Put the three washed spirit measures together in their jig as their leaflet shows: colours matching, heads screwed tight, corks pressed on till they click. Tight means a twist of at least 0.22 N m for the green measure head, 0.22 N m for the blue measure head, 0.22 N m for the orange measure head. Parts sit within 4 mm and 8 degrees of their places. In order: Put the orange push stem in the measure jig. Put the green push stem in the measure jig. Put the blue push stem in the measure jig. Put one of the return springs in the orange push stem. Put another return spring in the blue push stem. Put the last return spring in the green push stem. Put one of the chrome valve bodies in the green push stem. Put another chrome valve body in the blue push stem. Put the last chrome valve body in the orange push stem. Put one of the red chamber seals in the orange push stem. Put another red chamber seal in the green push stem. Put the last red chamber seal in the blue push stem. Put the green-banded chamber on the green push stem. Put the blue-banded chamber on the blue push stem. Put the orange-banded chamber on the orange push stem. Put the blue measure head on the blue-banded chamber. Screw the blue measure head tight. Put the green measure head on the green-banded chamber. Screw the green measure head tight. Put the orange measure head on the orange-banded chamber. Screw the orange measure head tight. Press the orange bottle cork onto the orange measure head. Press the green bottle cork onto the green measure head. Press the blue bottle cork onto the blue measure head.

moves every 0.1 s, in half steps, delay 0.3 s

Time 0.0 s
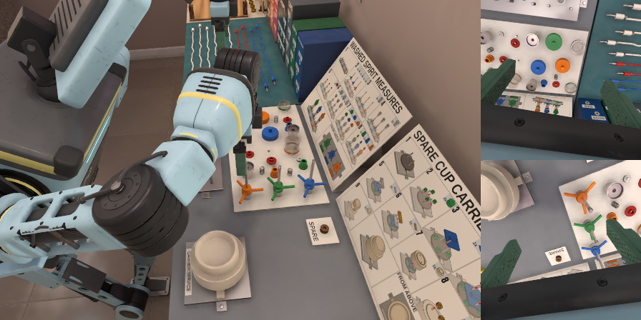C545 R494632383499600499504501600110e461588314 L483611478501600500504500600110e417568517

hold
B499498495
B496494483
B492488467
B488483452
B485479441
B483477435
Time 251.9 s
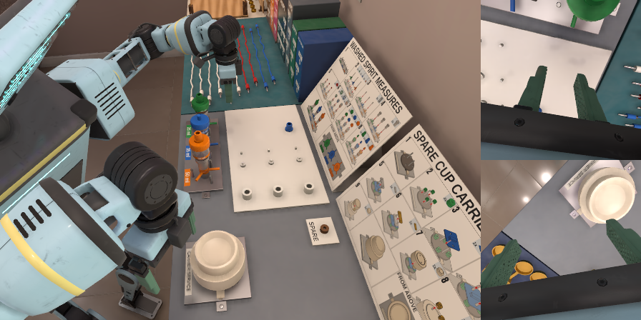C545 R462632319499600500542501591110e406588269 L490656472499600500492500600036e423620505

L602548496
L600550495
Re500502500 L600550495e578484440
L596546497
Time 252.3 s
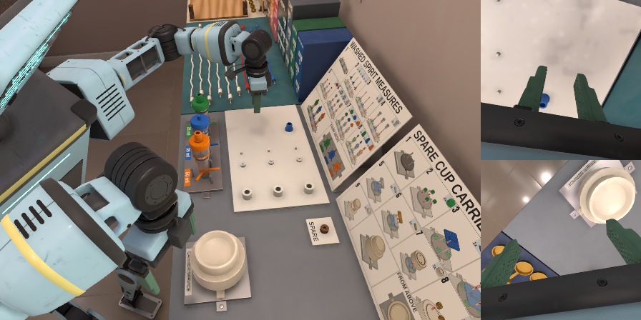C545 R462632319499600500542501591110e406588269 L509665471499600500492500600036e436618500

L579532498
L552526499
L527514502
hold
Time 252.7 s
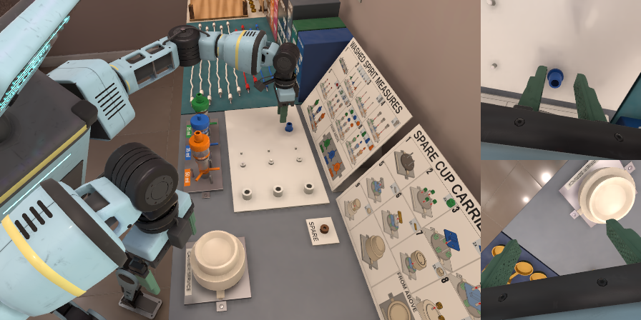C545 R463632319499600500542501591110e406588269 L532676470499600500492500600036e456615483

hold
hold
L500514500
L500526500
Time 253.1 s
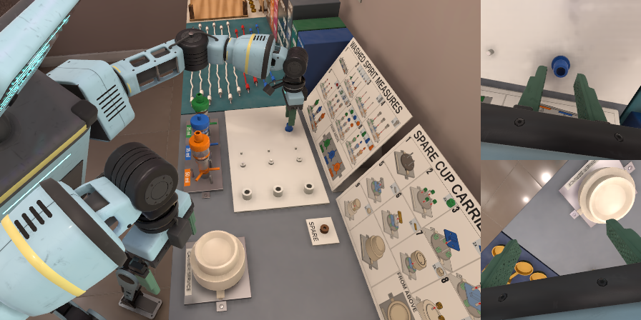C545 R462632319499600500542501591110e406588269 L535677470500600500492500600036e459615480

L500530500e503502497
L500528500e504496495
L500520500
L500514500
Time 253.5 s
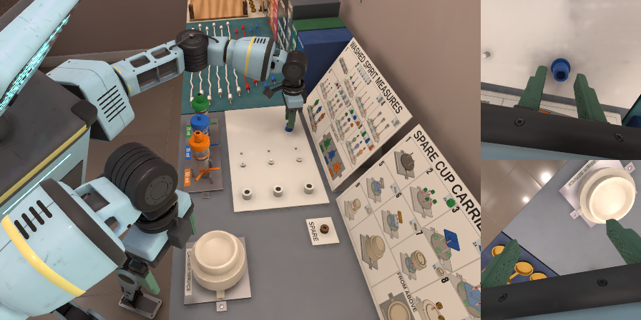C545 R462632319499600500542501591110e406588269 L535681470500600500492500600036e459616480

L500510500
hold
L500502500
L500500500500500500464
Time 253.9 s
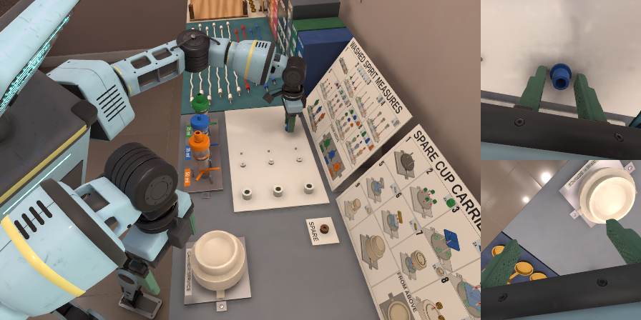C545 R462632319499600500542501591110e406588269 L535685470500600500492500600036e460616479

hold
hold
hold
L500498500
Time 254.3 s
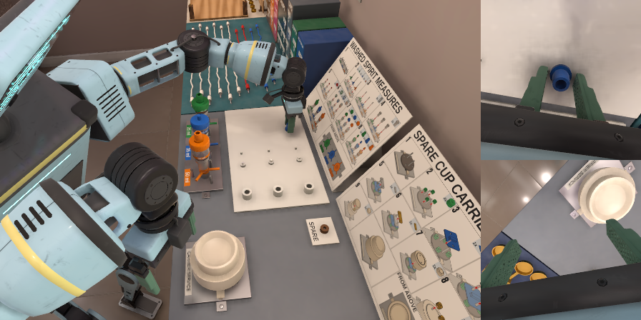C545 R462632319499600500542501591110e406588269 L535686470500600500492500600026e460616479

L500482500
L497464500
L490450497
L476444491
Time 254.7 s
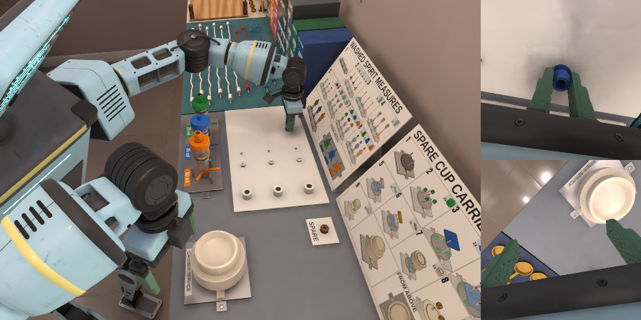C545 R462632319499600500542501591110e406588269 L535685470500600500492500600020e460616479

L452448483
L428454477
L415456474
L411454470
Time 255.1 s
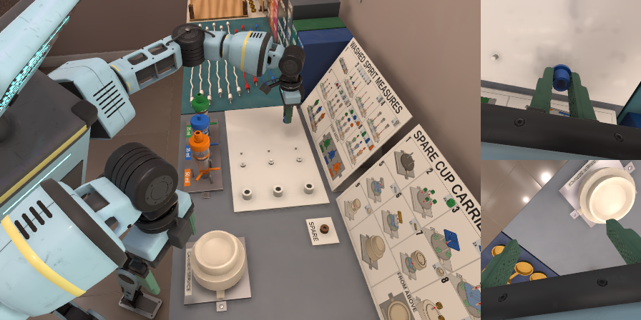C545 R463632319499600500542501591110e406588269 L531674468500600500492500600020e457613482

L411454470
L411454470
L409454469
L409454469
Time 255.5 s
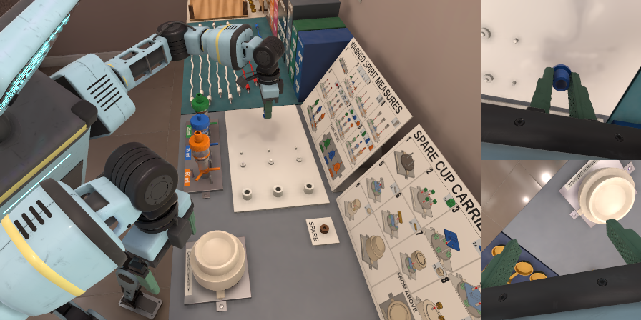C545 R462632319499600500542501591110e406588269 L513664462501600500492500600020e444614494

L409454471
L409454471
L409454469
L411456470e484502510
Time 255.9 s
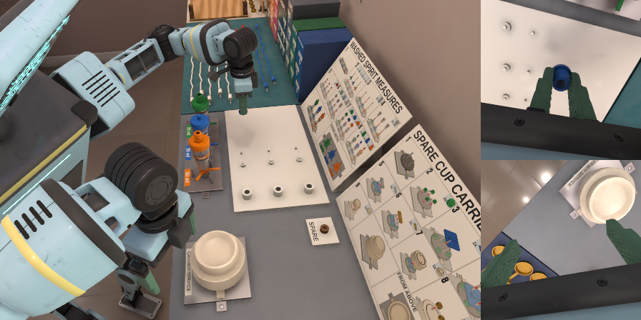C545 R462632319499600500542501591110e406588269 L491653455501600500492500600020e433620501

L418466473500500503500
L428478477
L444494480
L457506485
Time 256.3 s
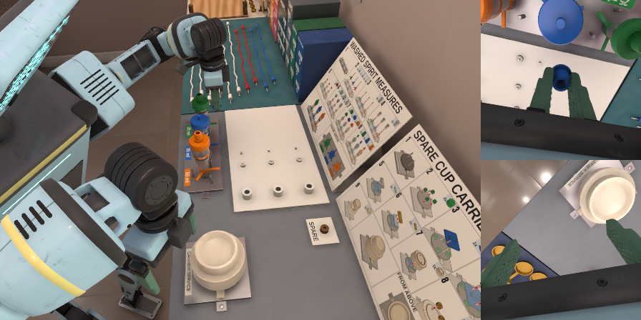C545 R462632319499600500542501591110e406588269 L474644450501600500492500600020e429622503

L476506491
L493502496
Le497492503
hold
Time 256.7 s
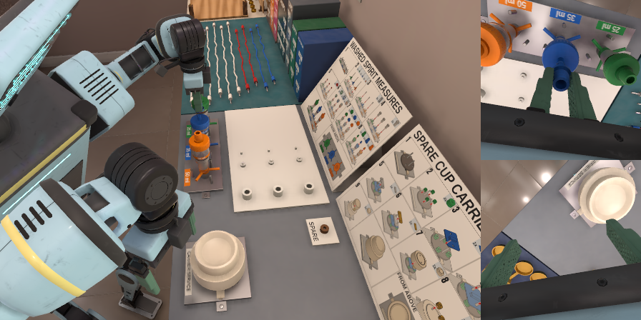C545 R462632319499600500542501591110e406588269 L463643446500600500492500600020e426623504

hold
hold
L500516500
L500532500
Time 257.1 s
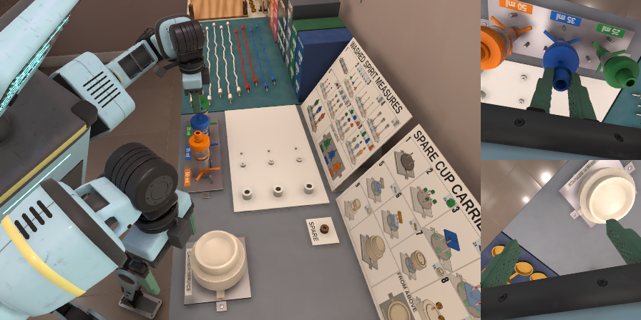C545 R462632319499600500542501591110e406588269 L462643446500600500492500600020e426623504

L500536500
L500530500
L500524500
L500520500
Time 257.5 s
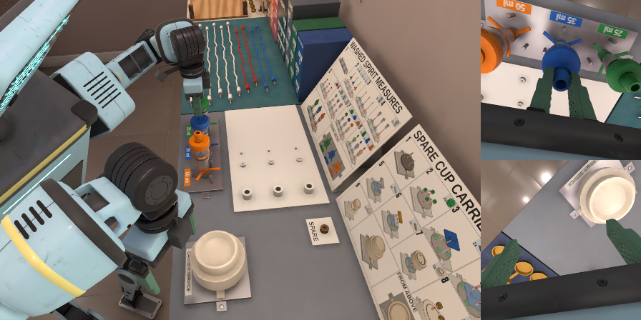C545 R462632319499600500542501591110e406588269 L462648446500600500492500600020e424624505

L500516500
L500518500
L500520500
L500518500
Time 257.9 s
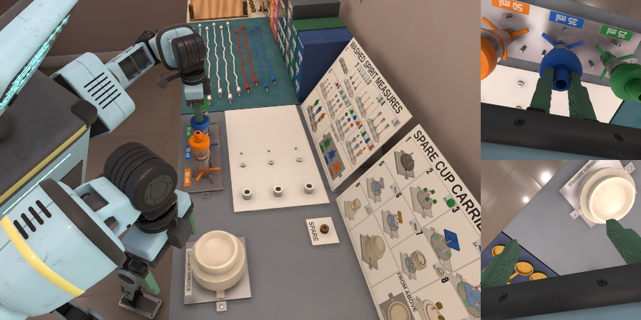C545 R462632319499600500542500591110e406588269 L462652446500600500492500600020e422625505

L500508500
L500500500
L500494500
L500492500
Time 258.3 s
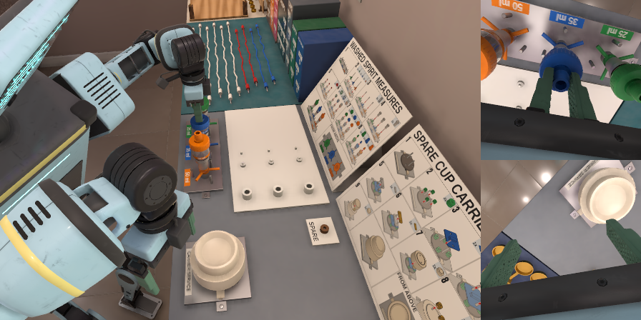C545 R462632319499600500542500591110e406588269 L462652445500600500492500600020e422625505

L500492500
hold
hold
hold
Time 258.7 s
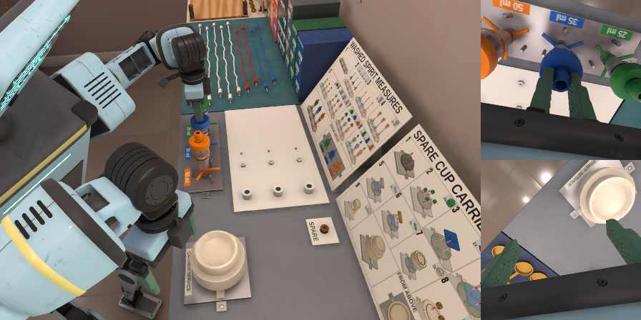C545 R462632319499600500542501591110e406588269 L462651445500600500492500600020e423625505

L500502500
L498504499
L497504500
L499504502500500500516
hold
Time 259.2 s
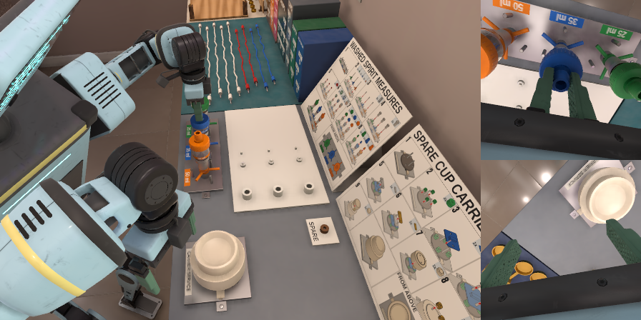C545 R462632319499600500542501591110e406588269 L462651445500600500492500600020e423625505

hold
hold
L501498498
L503482500
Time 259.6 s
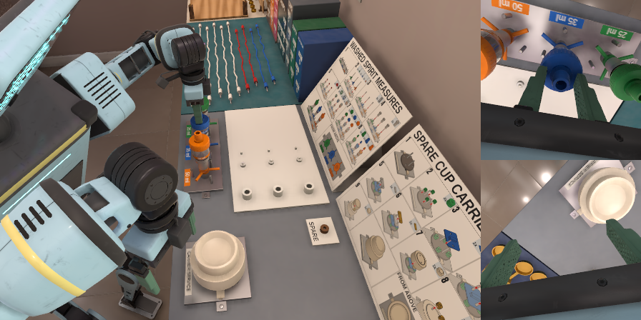C545 R462632319499600500542501591110e406588269 L462652446500600500492500600036e422625505

L512466502
L537458502
L564458504500500500540
L584458505500500500540
L593460507500500500536
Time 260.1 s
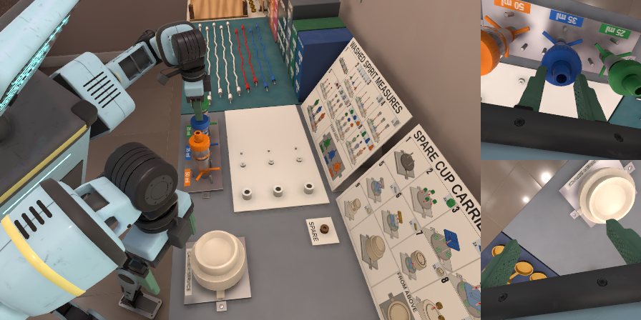C545 R462632319499600500542501591110e406588269 L464647446500600500492500600036e426623504

L577468507
L553478505
L526488503
hold
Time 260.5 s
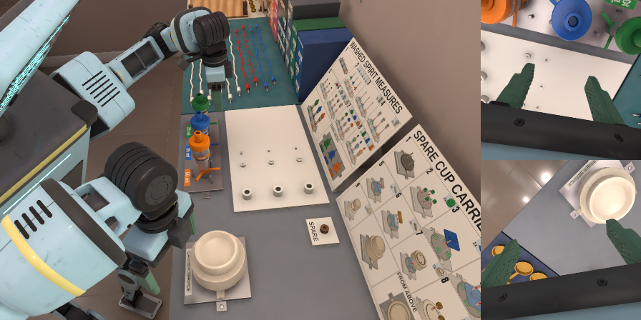C545 R463632319499600500542501591110e406588269 L482638447499600500492500600079e437615499

hold
hold
hold
hold
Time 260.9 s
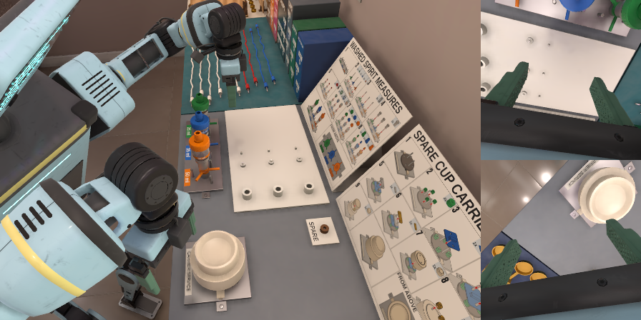C545 R462632319499600500542501591110e406588269 L487636448500600500492500600080e439613498

hold
hold
hold
hold
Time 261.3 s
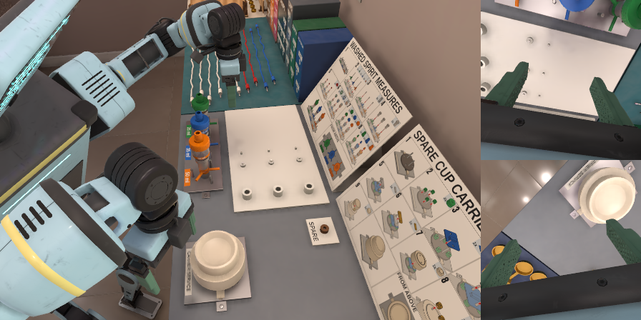C545 R462632319499600500542501591110e406588269 L487636448500600500492500600080e438614498

hold
hold
hold
hold
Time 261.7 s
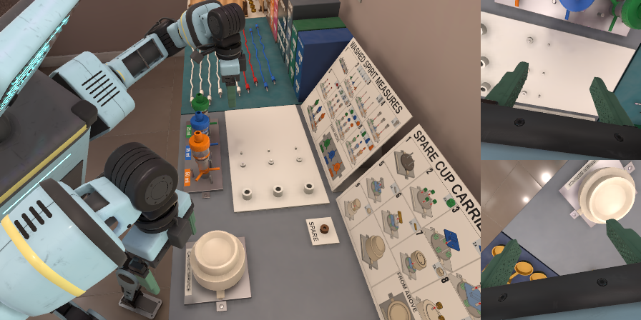C545 R462632319499600500542501591110e406588269 L487636448500600500492500600080e438614498

done
